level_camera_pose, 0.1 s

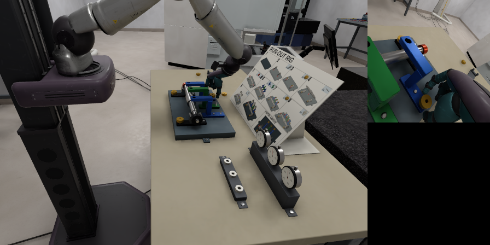R 150 417 884, 0 100 -1, -54 1 84, 16, tips 5 25 125, 25 67 125, 7 44 75, -9 40 68, -20 39 61. Base. Camera 1331, 2 55 84, 100 -4 0
R537604471500600499446501584016t500500500i500500500m500500500r500500500l500500500 B500500500

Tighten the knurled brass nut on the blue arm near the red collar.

R537604471500600499446501584003t496511500i505490499l499500499
